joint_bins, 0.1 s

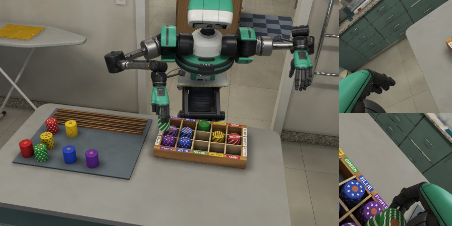R joints 84 61 -60 113 63 -79 41, 554 -217 163, 0 0 -100, 99 12 0, 46, tips 15 14 124, 24 75 126, 6 74 125, -10 43 56, -22 42 51. L joints 110 90 -64 119 89 -88 29, 443 363 293, 0 0 -100, -100 0 0, 96, tips 15 12 123, 21 -106 124, 4 -106 125, -13 -107 122, -28 -104 102. Torso joints 188. Base. Camera 1873 -212 1057, -83 1 -55, 0 100 2

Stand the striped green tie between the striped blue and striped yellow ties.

130 116 126 127 125 125 128 81 128 128 128 128 128 128 128 128 128 128 128 128 128 128 128 128 128 128 128 128 128 128 255 128 128 128 128 128 128 128 128 128 128 128 128 128 128 128 128 128 128 128
